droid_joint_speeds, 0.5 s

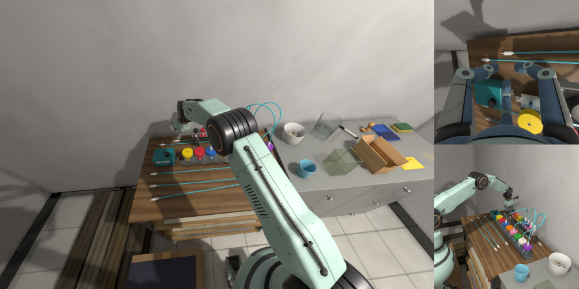R joints -24 58 56 11 34 140, 689 357 931, 36 32 -87, -47 -75 -47, 32, tips 0 -24 147, 21 12 147, -21 12 146. Torso joints 303. Base. Head -6 50. Camera 47 202 1552, 64 -7 -77, -11 -99 0

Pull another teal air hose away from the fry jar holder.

[-0.04, 0.29, -0.19, 0.07, -0.20, 0.25, 0.77, 0.000, 0.000, 0.000, 0.000, 0.000, 0.000, 0.000, 0.000, 0.000, 0.000, 0.000, 0.000, 0.000, 0.00, 0.00]
